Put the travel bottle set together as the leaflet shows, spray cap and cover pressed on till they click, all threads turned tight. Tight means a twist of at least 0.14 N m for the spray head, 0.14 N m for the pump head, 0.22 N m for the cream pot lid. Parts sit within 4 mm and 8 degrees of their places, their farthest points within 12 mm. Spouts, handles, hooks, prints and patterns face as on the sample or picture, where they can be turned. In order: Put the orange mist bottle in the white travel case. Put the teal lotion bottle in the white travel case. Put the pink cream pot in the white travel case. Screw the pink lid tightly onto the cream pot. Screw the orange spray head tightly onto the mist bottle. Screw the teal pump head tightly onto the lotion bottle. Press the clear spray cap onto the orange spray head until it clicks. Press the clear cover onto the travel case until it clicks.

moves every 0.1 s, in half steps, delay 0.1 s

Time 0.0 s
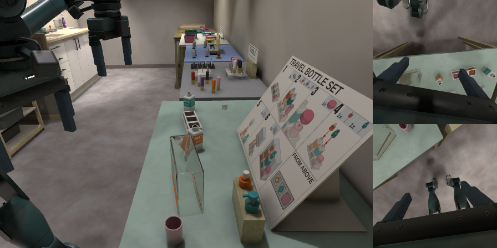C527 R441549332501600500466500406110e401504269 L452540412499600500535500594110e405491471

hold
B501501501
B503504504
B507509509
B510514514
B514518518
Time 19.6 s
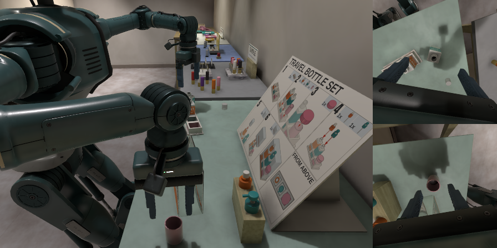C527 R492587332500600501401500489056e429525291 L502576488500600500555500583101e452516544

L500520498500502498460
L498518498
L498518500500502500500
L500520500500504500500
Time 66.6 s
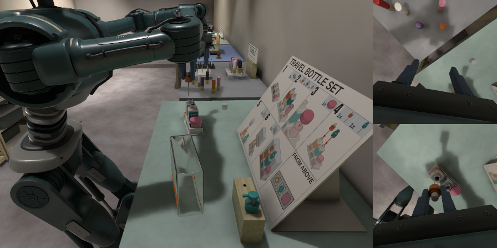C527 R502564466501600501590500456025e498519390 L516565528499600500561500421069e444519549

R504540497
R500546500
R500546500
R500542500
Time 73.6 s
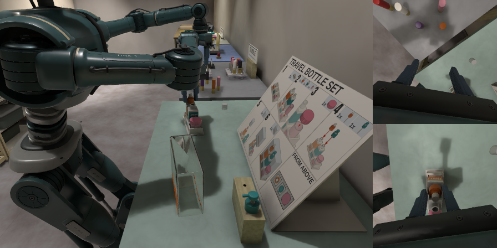C527 R503584465502600500587499550033e497534390 L516565528499600500561500421069e444519549

R502500500500396502500
R502500500500396500500
R500500500498396500500
R498500500498394500500
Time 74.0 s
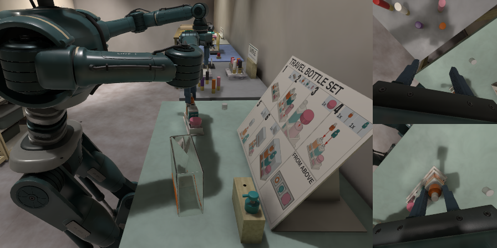C527 R503584465501600500538499593033e498533390 L516565528499600500561500421069e444519549

R500500500500394500500
R500500500500396500500
R500500500498396500500
R500500500498396500500
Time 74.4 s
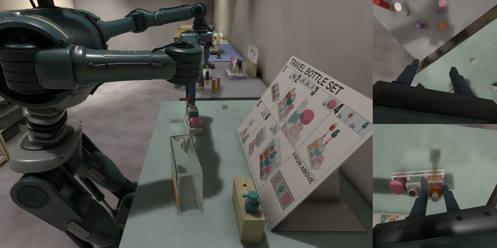C527 R503584465502600500452501588033e498531390 L516565528499600500561500421069e444519549

R500500500500396502500
R500500500500396502500
R500500500498396500500
R500500500498394500500
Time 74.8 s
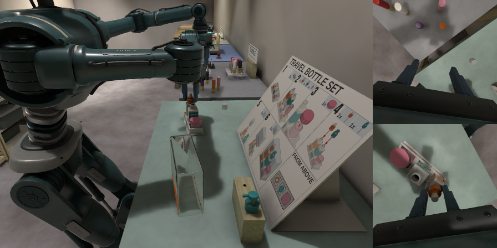C527 R503584465501600500404501529033e498530390 L516565528499600500561500421069e444519549

R500500500500394500500
R500500500500396502500
R500500500498396502500
R500500500498394500500
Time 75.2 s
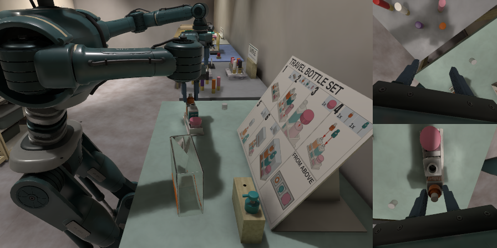C527 R503584465501600500408501462033e498529390 L516565528499600500561500421069e444519549

R500500500500396500500
R500500500500400500500
R500500500500414500500
R500500500498434500500
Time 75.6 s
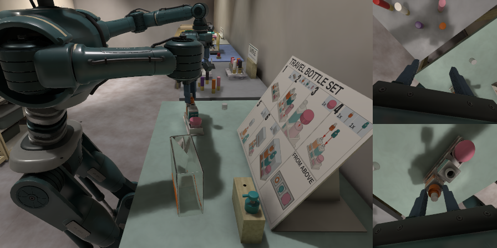C527 R503584465502600500468501405033e498528390 L516565528499600500561500421069e444519549

R500500500498462500500
hold
hold
R500500500500500500486
